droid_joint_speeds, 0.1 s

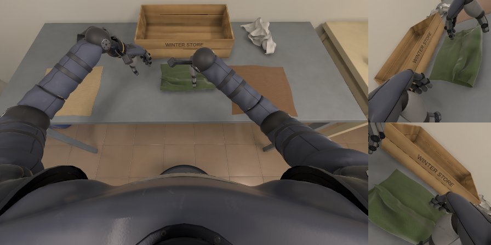R joints 41 15 -50 96 11 -85 49, 585 -43 72, 4 0 -100, 100 2 4, 90, tips 15 -6 124, 21 99 126, 4 100 126, -13 99 121, -28 99 105. L joints 47 40 -46 90 61 -62 -7, 610 192 94, 4 0 -100, -76 65 -3, 54, tips 14 -12 124, 21 -81 126, 4 -81 125, -13 -82 122, -28 -84 109. Torso joints 709. Base. Head 0 66. Camera 110 0 597, 41 0 -91, 0 -100 0

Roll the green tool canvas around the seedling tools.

[0.06, 0.08, -0.17, -0.06, 0.07, 0.12, 0.14, 0.06, 0.000, 0.000, 0.000, 0.000, 0.000, 0.000, 0.000, 0.000, 0.000, 0.000, 0.000, 0.000, 0.000, 0.000, 0.000, 0.00, -0.01, 0.00, -0.01, 0.00, 0.00, 0.00, 0.44, 0.000, 0.000, 0.000, 0.000, 0.000, 0.000, 0.000, 0.000, 0.000, 0.000, 0.000, 0.000, 0.000, 0.000, 0.000, 0.002, 0.000, 0.000, 0.00, 0.00, 0.00]
